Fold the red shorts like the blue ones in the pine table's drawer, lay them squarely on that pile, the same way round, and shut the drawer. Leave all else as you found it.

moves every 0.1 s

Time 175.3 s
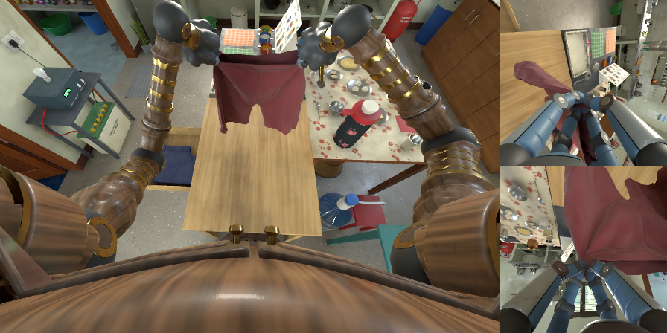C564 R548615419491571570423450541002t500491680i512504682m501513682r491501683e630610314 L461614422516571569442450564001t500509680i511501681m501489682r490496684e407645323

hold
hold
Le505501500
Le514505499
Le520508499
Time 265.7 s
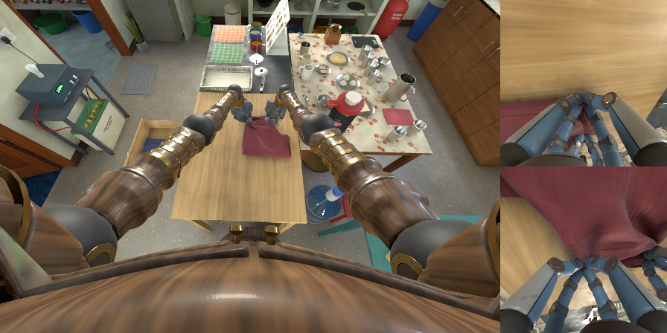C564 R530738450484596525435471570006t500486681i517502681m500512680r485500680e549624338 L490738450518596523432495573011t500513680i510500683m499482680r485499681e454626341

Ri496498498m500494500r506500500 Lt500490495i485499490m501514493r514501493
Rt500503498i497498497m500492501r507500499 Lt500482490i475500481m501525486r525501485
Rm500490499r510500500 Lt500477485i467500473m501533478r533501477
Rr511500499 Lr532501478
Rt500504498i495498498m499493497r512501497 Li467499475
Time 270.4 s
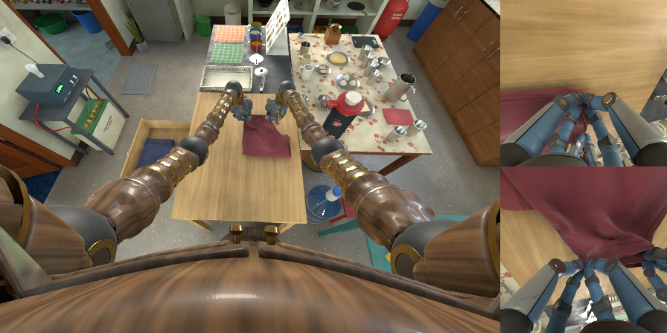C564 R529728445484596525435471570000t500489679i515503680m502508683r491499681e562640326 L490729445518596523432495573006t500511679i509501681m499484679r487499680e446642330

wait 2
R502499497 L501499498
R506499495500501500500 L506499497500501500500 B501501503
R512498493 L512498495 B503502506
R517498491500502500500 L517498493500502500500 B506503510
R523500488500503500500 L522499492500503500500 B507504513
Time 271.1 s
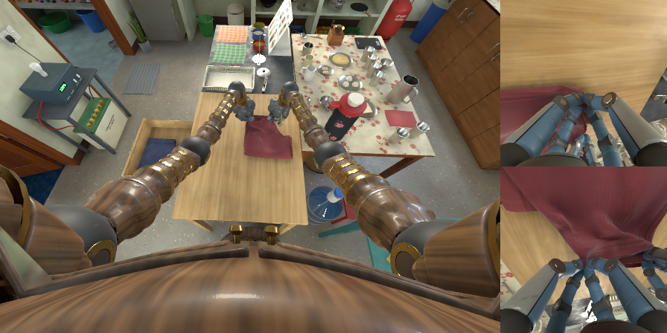C564 R533728443484596525436471571000t500489679i515503680m502508683r491499681e564643324 L494728444518596523433495574006t500511679i509501681m499484679r487499680e447641330

R527500486500503500500 L527499491500503500500 B508505515
R531500483500503499500 L531499488500504500500 B509505517
R534499481500504499500 L535498485500504500500 B511506520
R536499480500504500500 L536499484500504499500 B511506521
R537499479500504500500 L537499484500505499500 B511507521
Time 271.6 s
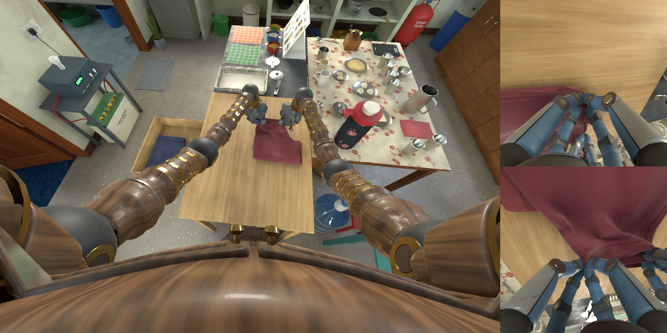C564 R551728434486595527441471575000t500489679i515503680m502508683r491499681e574653311 L513729437520596521438495579006t500511679i509501681m499484679r487499680e455641328

R537499477499505500500 L537499484500505500500 B511507522
R536499477499505500500 L537498483500504500500 B512507522
R533500478500504499500 L534498483500504499500 B511506521
R531500479500504499500 L532499483500504499500 B510506519
R528499480500503500500 L528499484500504500500 B509505517
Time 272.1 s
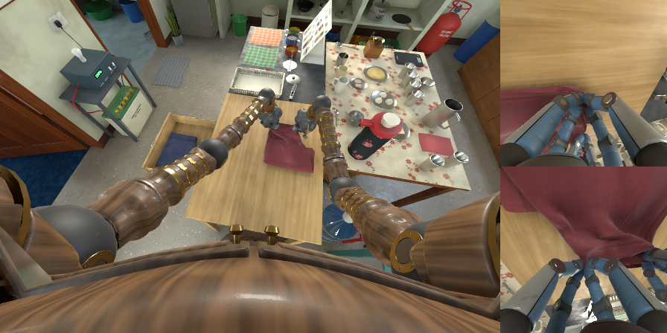C564 R571728421489596527448471580000t500489679i515503680m502508683r491499681e579661297 L532729429521596520445495583006t500511679i509501681m499484679r487499680e464640326

R523498483500503500500 L524498486500503500500 B508505515
R518499485 L518498488500502499500 B507504513
R513499489499502499500 L513498490500502499500 B505503509
R508499493 L507499494 B503501505
R503499496 L503499497 B501501502
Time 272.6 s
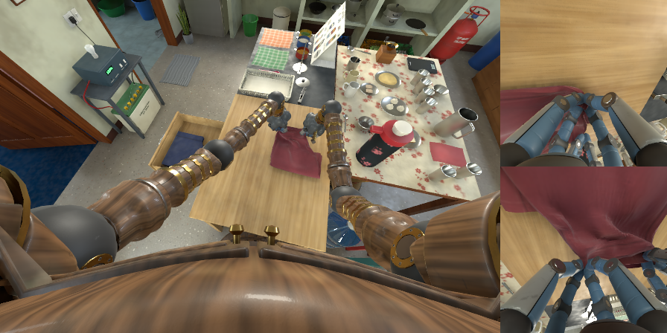C564 R580728415490596527451471582000t500489679i515503680m502508683r491499681e580664291 L542729424523596519448495586006t500511679i509501681m499484679r487499680e468640325

hold
L499498498
R499498499
hold
hold
hold
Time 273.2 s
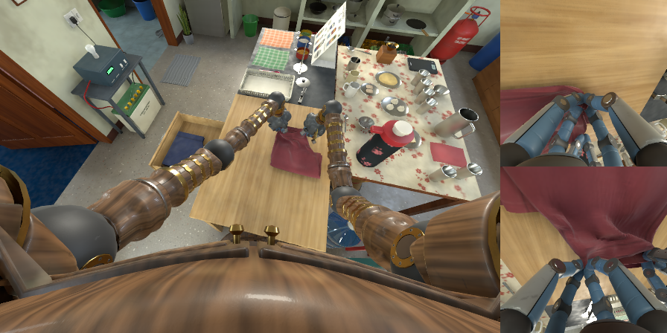C564 R581728415490596527451472582000t500489679i515503680m502508683r491499681e580664291 L543729424523596519448495586006t500511679i509501681m499484679r487499680e468640325

hold
hold
hold
R499504501 L497505501
R499510503 L496511505
R500512505 L496513507
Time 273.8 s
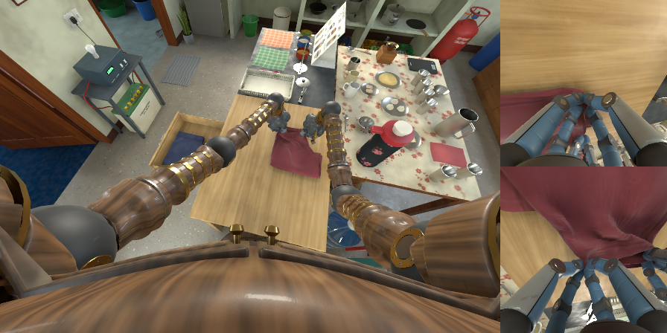C564 R581731416490596527451472582000t500489679i515503680m502508683r491499681e580663292 L542732426523596519449495586006t500511679i509501681m499484679r487499680e470637327

R500511504500499500500t500521486i470497479m498463475r533501476 L496511506
R499506502t500513490i479497485m498476484r522501483 L497506502
Rt500498496i496497494m498497492r501501493
Rt500487500i509497499m498515497r487501498
Rt500486502i511498501m498521500r484501500
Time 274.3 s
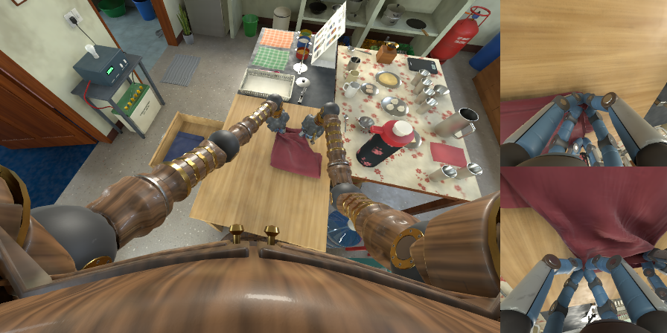C564 R581734417490596527450472582007t500484677i516501677m501510679r488499677e580662293 L541735427523596519449495586006t500511679i509501681m499484679r487499680e473633329

Rt500488502i511498502m499518499r483501502
Rt500496500i505500501m500508499r492500501
Rt500501500m500500499r498500501
Rt500498500i503500500m500502500r498500500
R497496500496500499500t500492500i508500500m500508500r492500500
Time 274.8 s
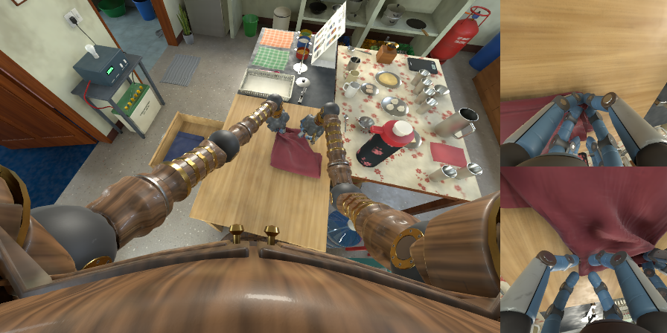C564 R581734417490596526450472582034t500473679i527500679m500527679r473500679e580662293 L541735427523596519448495586006t500511679i509501681m499484679r487499680e473633330

R495493502492500497500t500488500i512500500m500512500r489500500
R495490504490500496500
R495492504490500497500 L498498498500499500500
R495492504490500497500
R495492502490500496500
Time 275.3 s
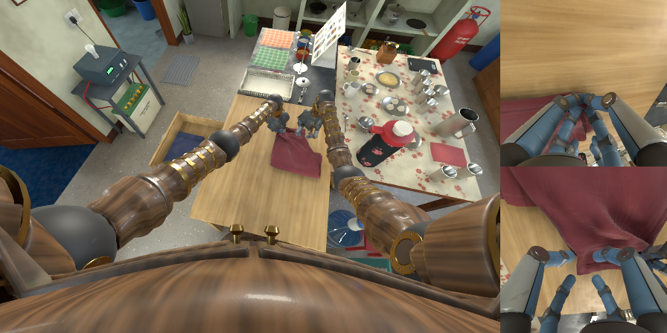C564 R579731419495599510449489585056t500462679i538500679m500538679r463500679e581654307 L541735427522596519448495585006t500511679i509501681m499484679r487499680e473633329

R495491502490500496500
R495491502490500497500
hold
R498497500498500499500
hold
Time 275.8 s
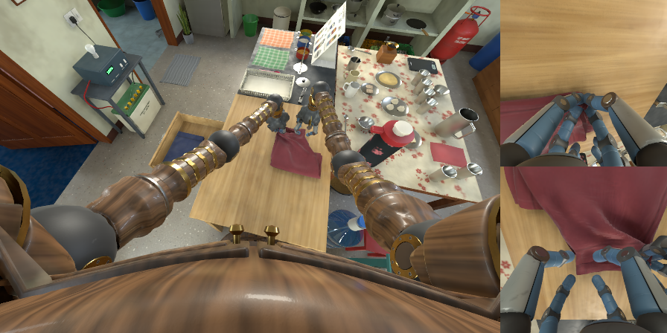C564 R578728419499600497449503586056t500462679i538500679m500538679r463500679e579645317 L542735427522596519448495585006t500511679i509501681m499484679r487499680e473633329

hold
hold
hold
L497498497
R498499500
L497498497
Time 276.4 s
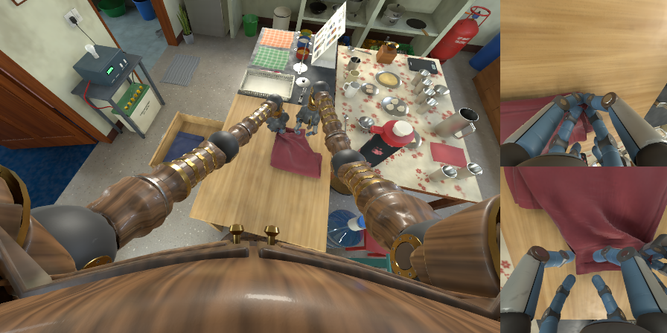C564 R577728420500600497449503586056t500462679i538500679m500538679r463500679e579645318 L541735427522596519448495585006t500511679i509501681m499484679r487499680e472633329

hold
hold
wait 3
R497507498t500497500i503500500m500503500r497500500
R496515497
R495517497r497500500
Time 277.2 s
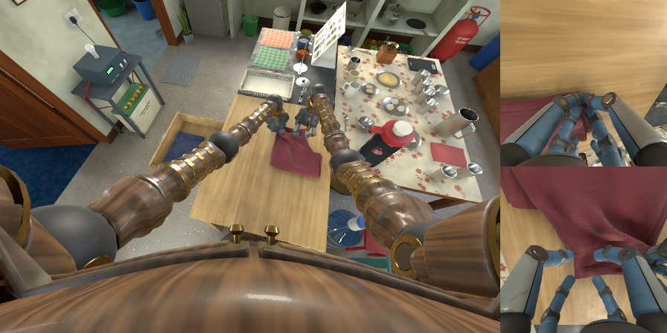C564 R576733420499600496449503586061t500460679i540500679m500540679r460500679e578645318 L541735427522596519448495585006t500511679i509501681m499484679r487499680e472633329

R495516497
R496514497
R497511498
R498507498
R498505498
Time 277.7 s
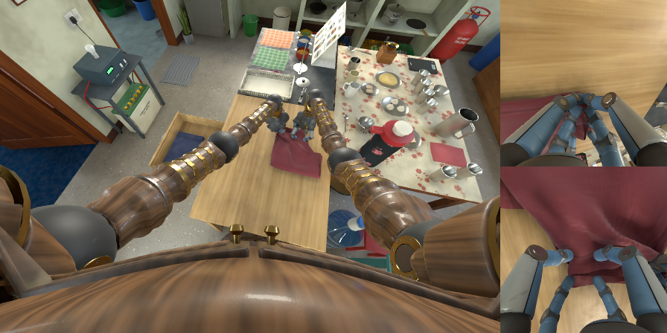C564 R575739420499600497449503586061t500460679i540499678m500540678r460500679e576644319 L541735427522596519448495585006t500511679i509501681m499484679r487499680e472634329

R498504497
R498504497t500503500i498501501m500499501r503500500
Rt500505500i496501501m500497501r505500500
Rm500496501r505500500
Rt500505500i495501500m501496500r505500500
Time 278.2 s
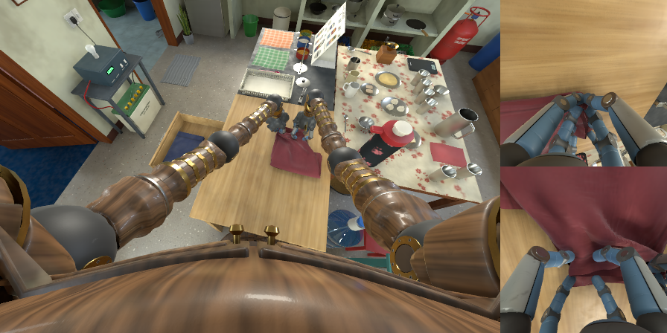C564 R575739420499600497449502586054t500463679i538499679m499537679r464500679e576644320 L541735427522596519448495585006t500511679i509501681m499484679r487499680e473633330

Rt500505500i495501500m501495500r505500500
Rt500506500i495501500m501495500r505500500
Rt500506500i500501500r506500500
Rt500506500m500495500r506500500
Rt500501500m500495500r506500500
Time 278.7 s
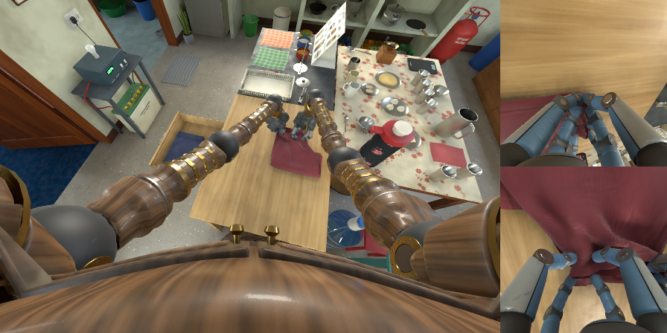C564 R575739420499600497449502586043t500469680i537500679m500532679r470500680e576644320 L541735427522596519448495585006t500511679i509501681m499484679r487499680e473633330

Rt500500499m500495500r507500499
Rm500495500r507500499
Rm500494500r507500499
Rm500500499r506500500
Rm500501500r506500500
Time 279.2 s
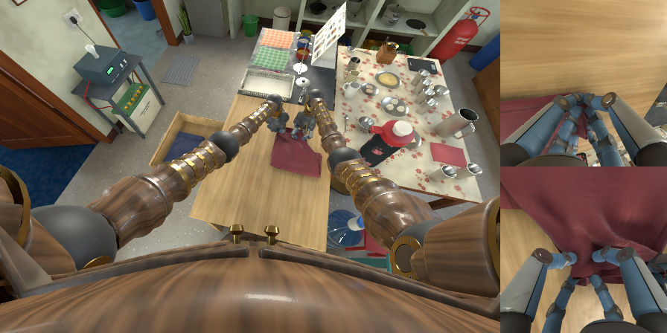C564 R575739420499600497449502586040t500468679i537499679m500528679r478500679e576644320 L541735427522596519448495585006t500511679i509501681m499484679r487499680e473633330

Rr506500499
R499504497r507500499
Rr506500499
Rr506500499
Rr506500499
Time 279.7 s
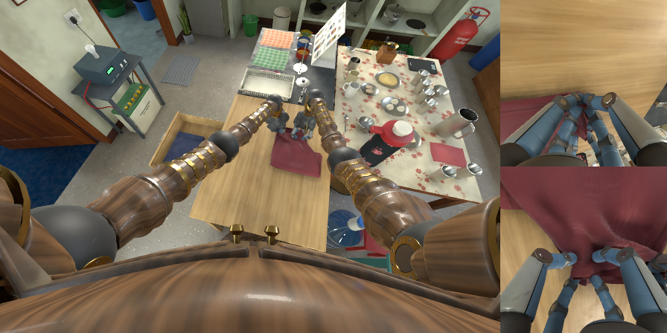C564 R575739420499600497449502586041t500469679i537500679m500529679r485500679e576644320 L541735427522596519448495585006t500511679i509501681m499484679r487499680e473633330

Rr506500499
Rr506500499
Rr506500499
Rr506500499
Rr507500501
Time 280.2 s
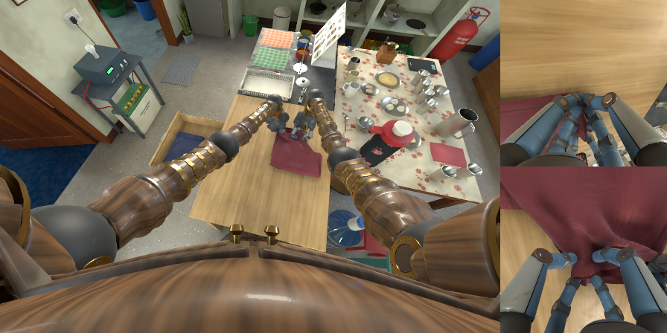C564 R575739420499600497449502586041t500469679i537500679m500529679r491500680e576644320 L541735427522596519448495585006t500511679i509501681m499484679r487499680e473633330

Rr507500501
Rt500503499i495500499m500496499r509500498
Rt500511496i484500494m499484493r515500488
Rt500518491i474500487m499474486r524500479
Rt500518490i473500486m499474485r524500478
